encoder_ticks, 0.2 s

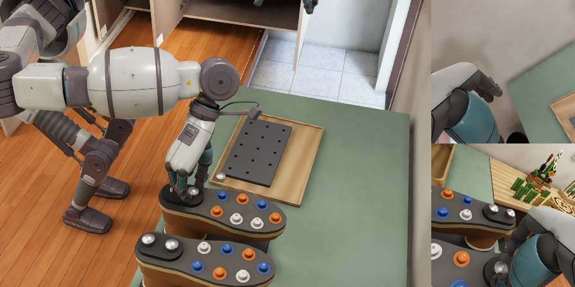R joints 168 66 -130 95 79 -115 134, 671 -614 197, 2 0 -100, -44 -90 0, 9, tips 22 37 154, 25 76 154, 9 55 79. L joints 142 27 -75 100 72 -98 70, 761 -24 345, 0 0 -100, -100 0 0, 119, tips 22 14 152, 30 -130 154, 6 -130 154. Torso joints 268. Base. Camera 921 -1332 1052, -19 70 -69, 97 26 0
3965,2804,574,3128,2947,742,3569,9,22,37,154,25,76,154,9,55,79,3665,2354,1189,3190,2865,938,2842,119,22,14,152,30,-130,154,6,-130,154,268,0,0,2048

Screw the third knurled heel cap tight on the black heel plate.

3972,2778,540,3093,3004,738,3639,0,23,54,148,26,62,150,9,55,79,3663,2354,1188,3190,2864,939,2843,119,22,14,152,30,-130,154,6,-130,154,270,0,0,2048
